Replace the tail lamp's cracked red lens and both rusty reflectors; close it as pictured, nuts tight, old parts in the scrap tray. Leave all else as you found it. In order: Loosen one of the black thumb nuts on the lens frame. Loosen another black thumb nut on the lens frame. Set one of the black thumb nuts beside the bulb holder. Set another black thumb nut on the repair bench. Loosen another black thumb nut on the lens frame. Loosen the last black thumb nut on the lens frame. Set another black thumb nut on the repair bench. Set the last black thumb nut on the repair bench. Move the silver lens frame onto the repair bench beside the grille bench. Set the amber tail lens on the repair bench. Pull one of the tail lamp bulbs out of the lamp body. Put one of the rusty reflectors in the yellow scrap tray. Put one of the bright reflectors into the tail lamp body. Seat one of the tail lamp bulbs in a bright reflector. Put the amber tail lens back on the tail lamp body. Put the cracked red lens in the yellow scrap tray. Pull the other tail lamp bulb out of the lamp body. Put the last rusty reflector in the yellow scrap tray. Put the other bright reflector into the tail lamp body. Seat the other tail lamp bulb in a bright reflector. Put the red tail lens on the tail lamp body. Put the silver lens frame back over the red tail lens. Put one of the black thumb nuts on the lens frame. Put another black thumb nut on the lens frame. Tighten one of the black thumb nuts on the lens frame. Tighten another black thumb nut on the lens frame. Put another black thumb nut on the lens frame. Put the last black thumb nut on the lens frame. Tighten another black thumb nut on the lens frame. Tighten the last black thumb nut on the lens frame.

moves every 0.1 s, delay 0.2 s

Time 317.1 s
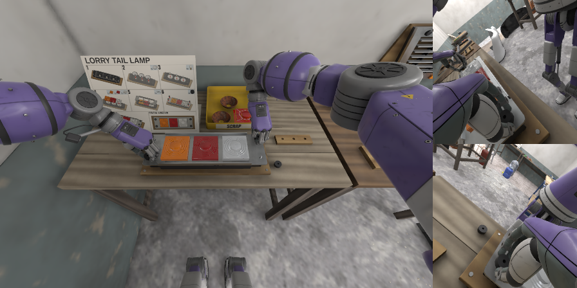C555 R540618343500600500503500400018t515529624i523563625m506562625r489543556e567547308 L441619322500600500404500528018t515469624i523436625m505436625r489457556e387538275 E500554

R501500500500559501500 L501500500500559501500
R500500500501559501500 L501500500500559501500e532497529
R500500500501557500500 L501500500500557501500
R501500500501559500500 L501500500500558501500e524494518
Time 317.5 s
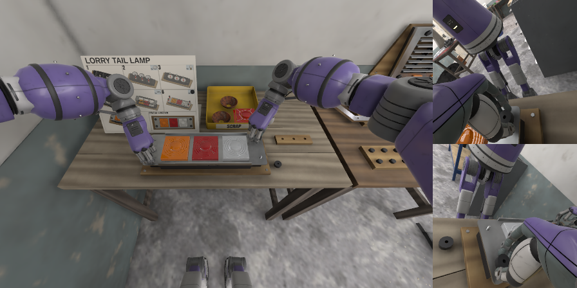C555 R540619343501600500424500436018t515529624i524563625m506563625r489543556e586549301 L441619322501600501460499592018t515470624i523436625m505436625r489457556e401539291 E500554

R501500500501554501500 L500500500500553501500
R501500499501543501500 L500500499500542502500
R500500499501533501500 L500500499500533502500
R500500500501530500500 L500500499500531501500e505493504
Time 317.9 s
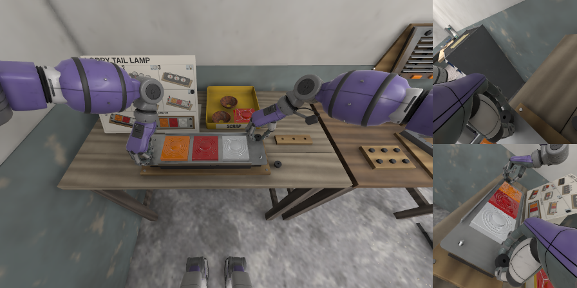C555 R540619344501600499401501515018t515530624i524563625m506563625r489543556e604545288 L441618323501600500541499591018t515470624i523437625m505436625r489457556e410536298 E500554

R500499499501523500500e505486497 L500500499500523500500
R500499499501511501500t503520493i498489496 L500499499500511501500
L500499499500503501500
hold
